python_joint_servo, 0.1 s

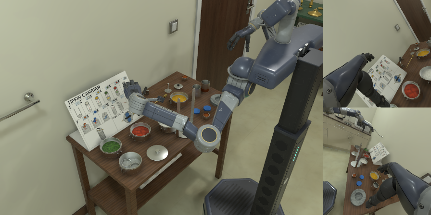R joints 66 50 -31 100 98 -115 -32, 377 -286 369, -5 31 -95, 50 83 24, 96, tips 15 -12 123, 21 106 124, 4 106 125, -13 107 122, -28 104 102. L joints 94 71 -70 77 125 -68 -63, 474 461 359, 41 -29 -86, -71 50 -50, 96, tips 15 29 113, 21 -122 113, 4 -122 115, -13 -123 111, -29 -119 90. Torso joints 664. Base. Camera -431 1264 1255, 53 -58 -62, -73 -68 0
right.servo_j([1.156, 0.873, -0.541, 1.741, 1.706, -2.010, -0.566])
right.gripper.move(0.096)
right.move_thumb(0.015, -0.012, 0.123)
right.move_index(0.021, 0.106, 0.124)
right.move_middle(0.004, 0.106, 0.125)
right.move_ring(-0.013, 0.107, 0.122)
right.move_little(-0.028, 0.104, 0.102)
left.servo_j([1.640, 1.247, -1.225, 1.339, 2.176, -1.184, -1.104])
left.gripper.move(0.096)
left.move_thumb(0.015, 0.029, 0.113)
left.move_index(0.021, -0.122, 0.113)
left.move_middle(0.004, -0.122, 0.115)
left.move_ring(-0.013, -0.123, 0.111)
left.move_little(-0.029, -0.119, 0.090)
torso.move(0.664)
base.move(0.000, 0.000, 0.000)

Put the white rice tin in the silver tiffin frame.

right.servo_j([1.161, 0.871, -0.539, 1.744, 1.710, -2.013, -0.566])
left.servo_j([1.648, 1.246, -1.224, 1.349, 2.176, -1.185, -1.102])
left.move_thumb(0.014, 0.029, 0.113)
left.move_ring(-0.013, -0.124, 0.111)
base.move(0.031, 0.041, 0.000)
